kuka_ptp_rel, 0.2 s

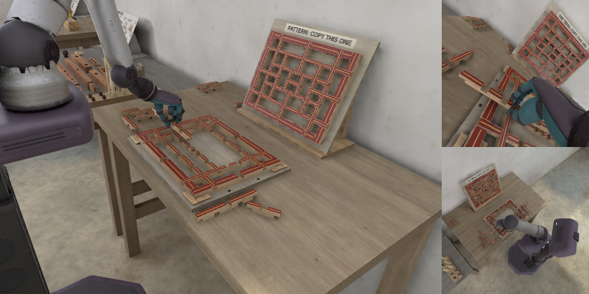R joints -47 52 -19 131 21 -39 19, 440 139 889, 15 -1 -99, 99 -1 15, 9, tips 15 33 125, 24 57 126, 7 57 125, -10 43 56, -22 42 51. Torso joints 783. Base. Camera -10 -769 1377, 51 70 -50, 82 -57 3

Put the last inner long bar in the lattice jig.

PTP_REL {A1 9.72, A2 1.48, A3 -1.44, A4 -1.23, A5 -10.54, A6 -3.95, A7 1.95}
GRIP(0.0)
